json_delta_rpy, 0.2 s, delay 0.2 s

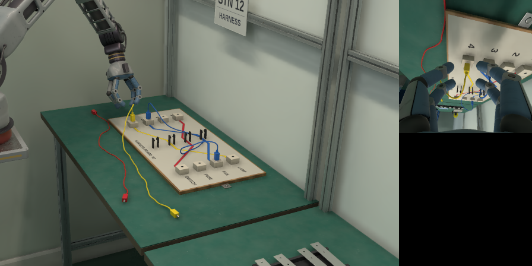R 784 255 92, 4 -47 -88, 98 19 -6, 39, tips 18 -27 146, 18 27 146, -18 27 146, -18 -28 146. Base. Camera 54 -1577 817, 45 80 -39, 88 -48 4

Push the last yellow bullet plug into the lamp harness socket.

{"arm": {"position": {"x": -7.3, "y": -23.6, "z": 26.2}, "rotation": {"roll": -0.1, "pitch": 5.9, "yaw": 5.7}}}
